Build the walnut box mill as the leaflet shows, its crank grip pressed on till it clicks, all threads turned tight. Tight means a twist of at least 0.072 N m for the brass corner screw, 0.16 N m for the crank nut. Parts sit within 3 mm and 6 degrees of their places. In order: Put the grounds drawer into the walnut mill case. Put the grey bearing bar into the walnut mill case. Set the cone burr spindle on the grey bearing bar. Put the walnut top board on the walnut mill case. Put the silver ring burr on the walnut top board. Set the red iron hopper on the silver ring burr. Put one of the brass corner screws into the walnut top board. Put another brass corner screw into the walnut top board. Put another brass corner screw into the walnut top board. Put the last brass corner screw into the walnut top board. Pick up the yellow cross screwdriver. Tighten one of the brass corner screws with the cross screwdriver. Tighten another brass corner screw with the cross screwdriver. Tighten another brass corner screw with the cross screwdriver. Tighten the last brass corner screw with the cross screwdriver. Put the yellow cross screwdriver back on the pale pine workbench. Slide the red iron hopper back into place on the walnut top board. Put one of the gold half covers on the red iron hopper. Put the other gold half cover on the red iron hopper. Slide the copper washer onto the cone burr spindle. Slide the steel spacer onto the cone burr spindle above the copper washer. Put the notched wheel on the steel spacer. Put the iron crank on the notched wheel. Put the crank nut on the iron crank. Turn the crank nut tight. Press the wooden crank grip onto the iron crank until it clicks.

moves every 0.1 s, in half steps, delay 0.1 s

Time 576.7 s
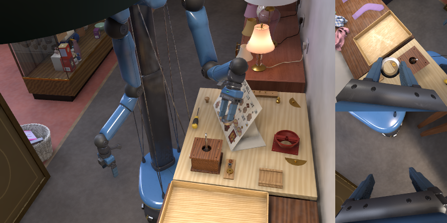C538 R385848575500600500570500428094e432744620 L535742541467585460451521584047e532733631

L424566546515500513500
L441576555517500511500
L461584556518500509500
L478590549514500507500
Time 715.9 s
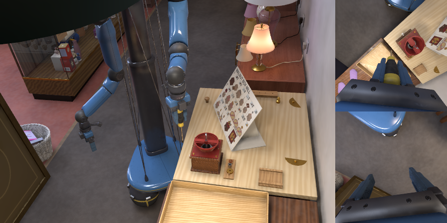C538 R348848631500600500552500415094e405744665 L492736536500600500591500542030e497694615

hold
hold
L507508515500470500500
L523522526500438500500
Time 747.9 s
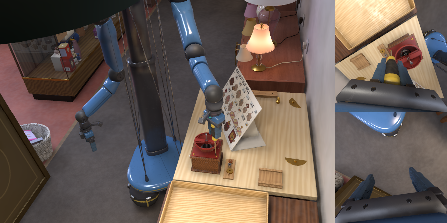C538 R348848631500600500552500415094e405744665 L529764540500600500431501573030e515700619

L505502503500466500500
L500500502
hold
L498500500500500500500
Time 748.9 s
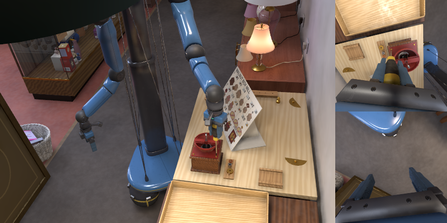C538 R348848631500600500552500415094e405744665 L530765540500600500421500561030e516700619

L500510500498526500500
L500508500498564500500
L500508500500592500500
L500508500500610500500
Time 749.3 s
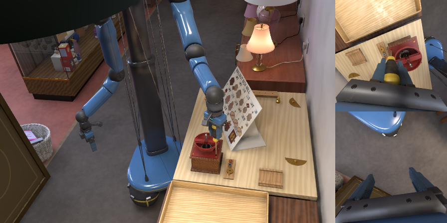C538 R348848631500600500552500415094e405744665 L530766540500600499444501583030e516700619

L500508500500616500500
L500508500500618500500
L500508500500620498500
L500508500500620498500
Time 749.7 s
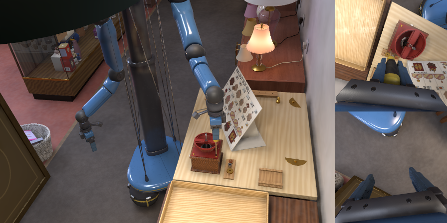C538 R348848631500600500552500415094e405744665 L530766540500600499527500596030e516700619

L500508500500620500500
L500508500500618500500
L500508500500618500500
L500508500500620500500
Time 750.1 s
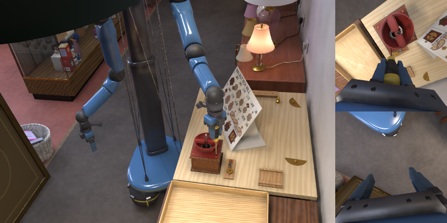C538 R348848631500600500552500415094e405744665 L530766540500600499592500539030e516700619

L500506500500620500500
L500506500500618498500
L500506500500618498500
L500506500500620500500
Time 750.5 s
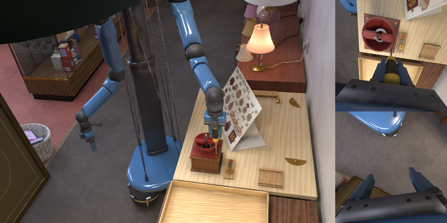C538 R348848631500600500552500415094e405744665 L530766540501600500588499452030e515700619

L500506500500620500500
L500506500500618500500
L500506500500618500500
L500506500500618500500
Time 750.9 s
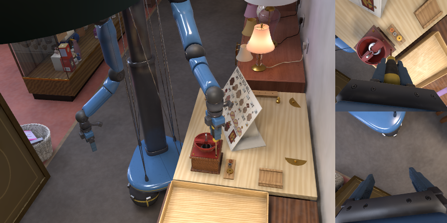C538 R348848631500600500552500415094e405744665 L530766540500600500517500401030e516700619

L500506500500610500500
L500506500500598500500
L500502500498564500500
L500496500498526500500
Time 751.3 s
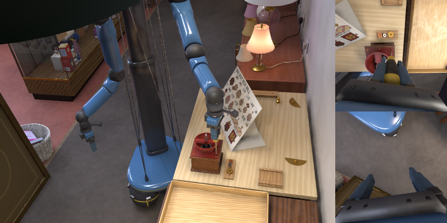C538 R348848631500600500552500415094e405744665 L530766540500600500444500417030e516700619

L500494500500480500500
L498494500500438500500
L498498500500408500500
L500500500498392502500
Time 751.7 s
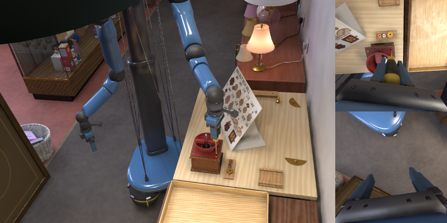C538 R348848631500600500552500415094e405744665 L530765540501600499467500406030e515700619

L500500500498384502500
L500502502500382502500
L500502500500382500500
L500500500500384500500
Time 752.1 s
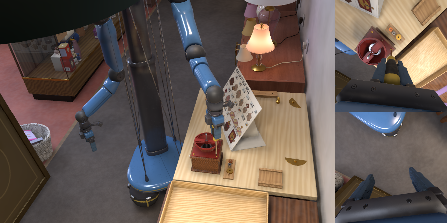C538 R348848631500600500552500415094e405744665 L530765540500600499552499414030e515701619

L500500500500382502500
L500500500500382502500
L500500502500382502500
L500500502500382500500
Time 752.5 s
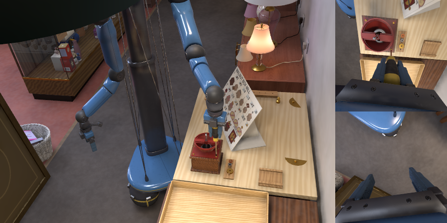C538 R348848631500600500552500415094e405744665 L530765540500600499599500487030e516700619

L500500500500382500500
L498500500500384502500
L500500500498384502500
L500500500500382500500
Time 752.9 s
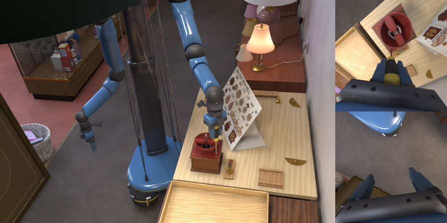C538 R348848631500600500552500415094e405744665 L530765540500600500573500569030e516700619

L500502500500382500500
L500500500498382500500
L500500502498382502500
L500500502500382502500
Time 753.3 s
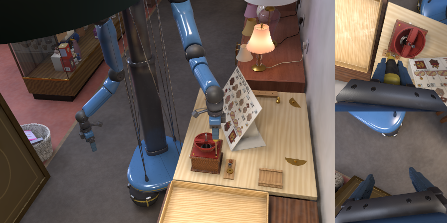C538 R348848631500600500552500415094e405744665 L530765540500600499491501600030e516701619

L500500500500390500500
L500500500500404500500
L500506500500436500500
L500512500500474500500
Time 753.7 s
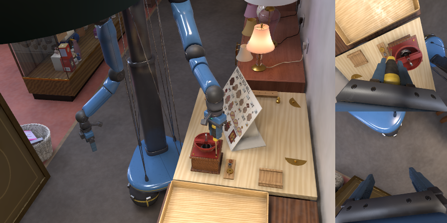C538 R348848631500600500552500415094e405744665 L530765540500600499424501566030e516700619

L498510500
hold
L500506500
hold
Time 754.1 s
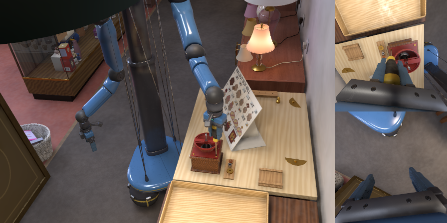C538 R348848631500600500552500415094e405744665 L530766540501600499421501561030e515700619

hold
L500506500500528500500
L500506500500564500500
L500506500500594500500
L500506500500610500500
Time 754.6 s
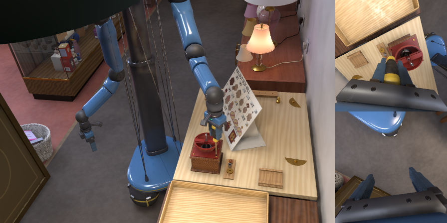C538 R348848631500600500552500415094e405744665 L530766540501600500453501588030e516700619

L500506500500618500500
L500506500500620500500
L500506500500620500500
L500506500500620500500
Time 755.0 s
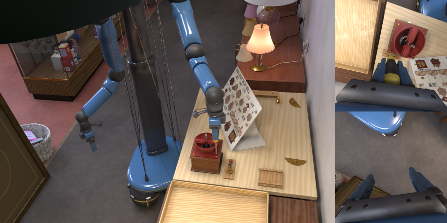C538 R348848631500600500552500415094e405744665 L530766540500600500538500592030e516700619

L500506500500620500500
L500506500500620500500
L500506500500620500500
L500506500500620498500
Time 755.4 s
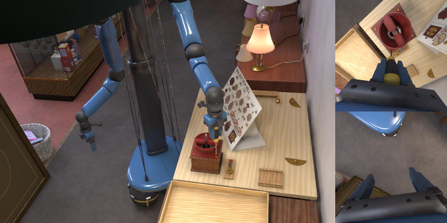C538 R348848631500600500552500415094e405744665 L530766540500600500596500528030e516699618

L500506500500620498500
L500506500500620500500
L500506500500620500500
L500506500500620500500
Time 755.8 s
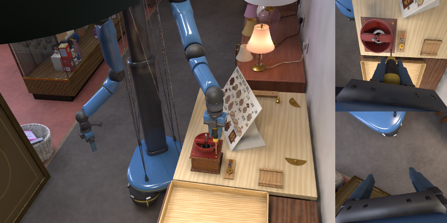C538 R348848631500600500552500415094e405744665 L530766540500600500582499442030e516700619

L500506500500620500500
L500506500500620500500
L500506500500620500500
L500506500500620500500
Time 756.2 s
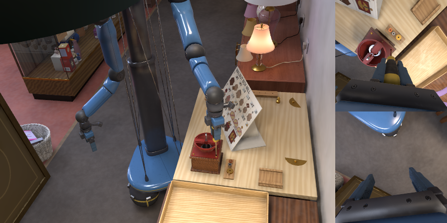C538 R348848631500600500552500415094e405744665 L530766540500600500506500400030e516699618

L500506500498612500500
L500506500498598500500
L500502500500566500500
L498496500
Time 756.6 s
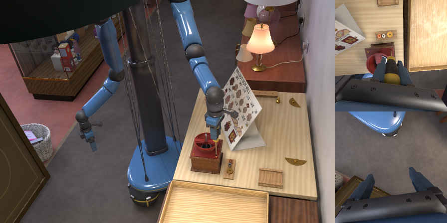C538 R348848631500600500552500415094e405744665 L530766540500600499441500419030e516700619

L498494500500480500500
L500496500500438500500
L500498500500408500500
L500498500498392500500
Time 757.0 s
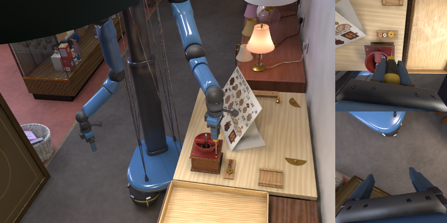C538 R348848631500600500552500415094e405744665 L530766540500600500477500403030e516700619

L500500500498386500500
L500502502500382502500
L500500500500382502500
L500500500500382502500
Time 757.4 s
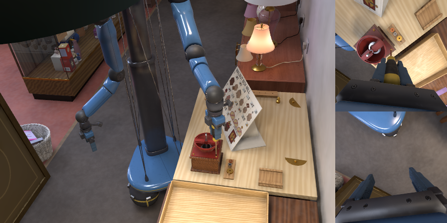C538 R348848631500600500552500415094e405744665 L530765540500600499561499421030e516700619

L500500500500382502500
L500500502500382500500
L500500502500382500500
L498502500500382502500
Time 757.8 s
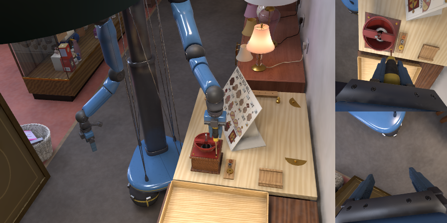C538 R348848631500600500552500415094e405744665 L530765540500600499600500498030e516700619

L500500500500384502500
L500500500500384500500
L500500500498382500500
L500500500498382500500
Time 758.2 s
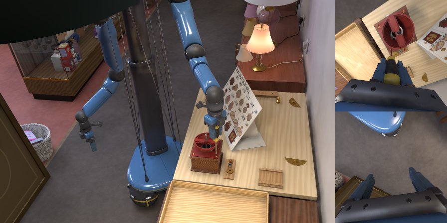C538 R348848631500600500552500415094e405744665 L530765540500600499564500577030e515700619

L500500502500382502500
L500500502500382502500
L500502500500382500500
L500502500500382500500
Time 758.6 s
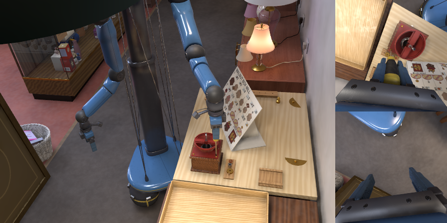C538 R348848631500600500552500415094e405744665 L530766540500600499480501598030e516700619

L498500500500390500500
L500500500500404500500
L500504500498438500500
L500510500498476500500
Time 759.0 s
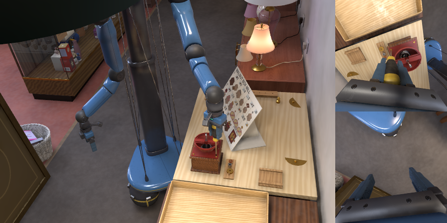C538 R348848631500600500552500415094e405744665 L530766540500600499423501563030e515700619

L500510502500522500500
L500506500500562500500
L500506500500592500500
L500506500500610500500
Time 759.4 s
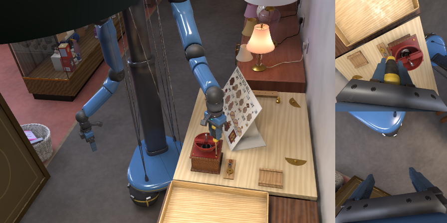C538 R348848631500600500552500415094e405744665 L530766540500600499452501588030e516700619

L500506500500618500500
L500506500500620500500
L500508500500620498500
L500508500500620498500
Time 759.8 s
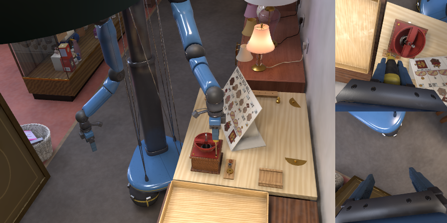C538 R348848631500600500552500415094e405744665 L530766540500600499538501592030e516700619

L500508500500620500500
L500508498500620500500
L500508498500620500500
L500508500500620498500
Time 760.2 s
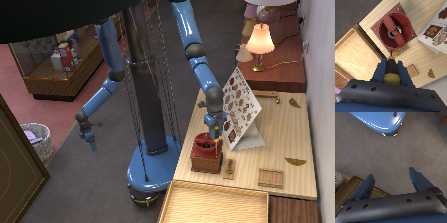C538 R348848631500600500552500415094e405744665 L530766540500600500596500528030e516699619

L500508500500620498500
L500508500500620500500
L500508500500620500500
L500508500500618500500
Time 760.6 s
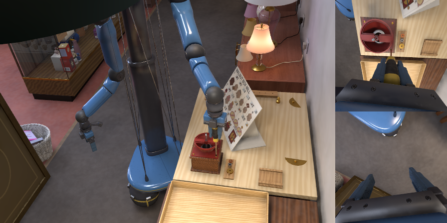C538 R348848631500600500552500415094e405744665 L530766540500600499582499442030e516700619

L500508500500620500500
L500508500500620500500
L500508500500620498500
L500508500500620498500
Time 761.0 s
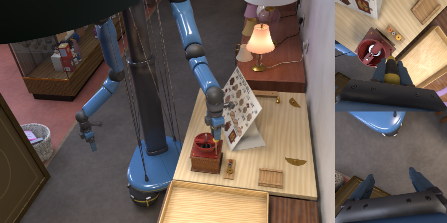C538 R348848631500600500552500415094e405744665 L530766540500600500506500400030e516700619

L500508500500610500500
L500508500500598500500
L500502500500566500500
L500496500500528500500
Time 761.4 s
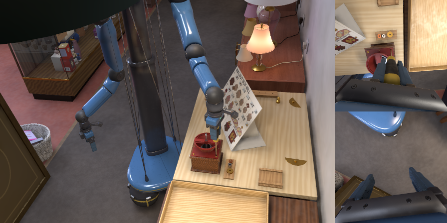C538 R348848631500600500552500415094e405744665 L530766540501600500441500419030e516700619

L500494500
hold
hold
hold
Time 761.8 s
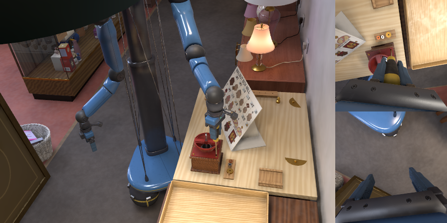C538 R348848631500600500552500415094e405744665 L530766540500600500439500421030e516700619

hold
hold
L498500498
hold
hold
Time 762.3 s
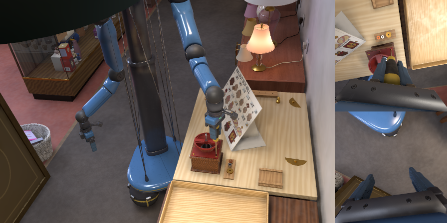C538 R348848631500600500552500415094e405744665 L530766540500600500439500421030e515700619

hold
L500500502498462500500
L500500502498424500500
L500502502500402502500
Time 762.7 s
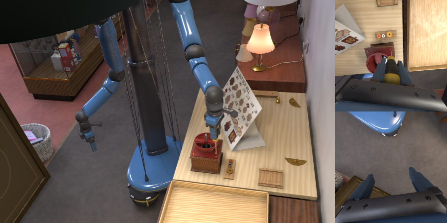C538 R348848631500600500552500415094e405744665 L529766540501600499464499407030e515701620

L500502500500388502500
L500500500500382502500
L498500500500382500500
L500500500500384500500
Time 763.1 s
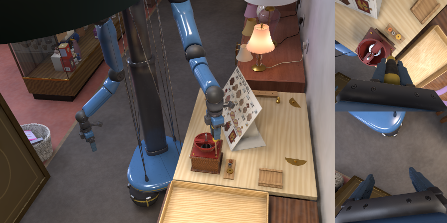C538 R348848631500600500552500415094e405744665 L529766540500600499548499412030e515701619

L500502500500384502500
L500500502500382502500
L500500502500382500500
L500500500500382500500
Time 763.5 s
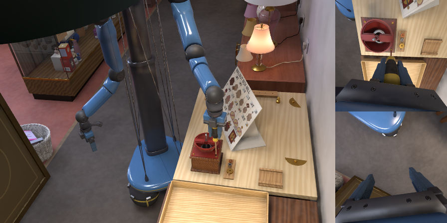C538 R348848631500600500552500415094e405744665 L530766540500600499598499482030e515700619

L500500500500382502500
L500500500498382502500
L500500500498382500500
L500500500500382500500
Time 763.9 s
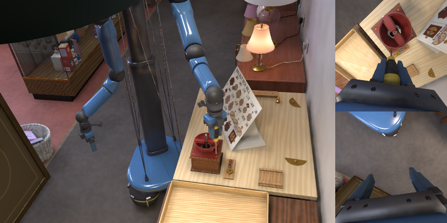C538 R348848631500600500552500415094e405744665 L530766540500600499575500566030e515701619

L498500502500382502500
L498500500500382502500
L500502500500384500500
L500500500500382500500
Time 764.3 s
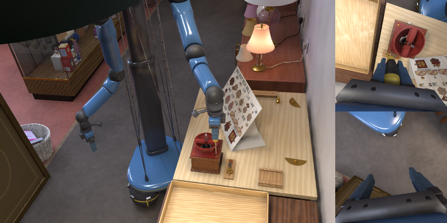C538 R348848631500600500552500415094e405744665 L529766540500600500496500600030e515700619

L500500500498384500500
L500500500498396500500
L500502502500412502500
L500508502500448502500
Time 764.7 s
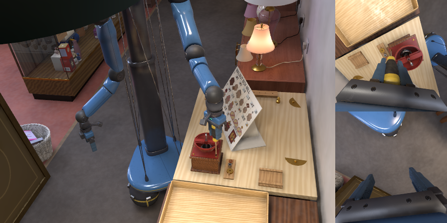C538 R348848631500600500552500415094e405744665 L529766540500600499426501567030e515700619

L500512500500488500500
L500514500500534498500
L500514500500574498500
L502514500500600500500
